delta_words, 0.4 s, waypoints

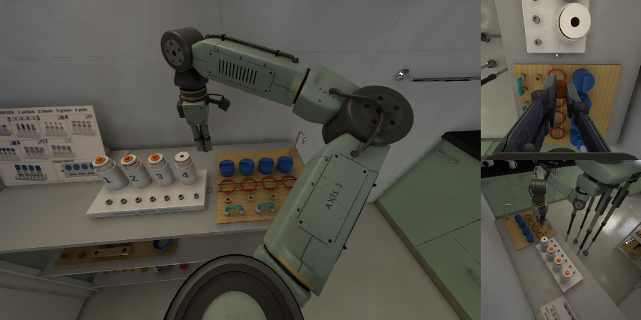R -111 317 391, 1 100 0, -8 1 100, 12. Base. Head -5 45. Camera 548, 0 71 71, 100 0 0

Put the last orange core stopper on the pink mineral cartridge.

R left 78 up 19 away 12 tipaway 0 close 12 B500500500
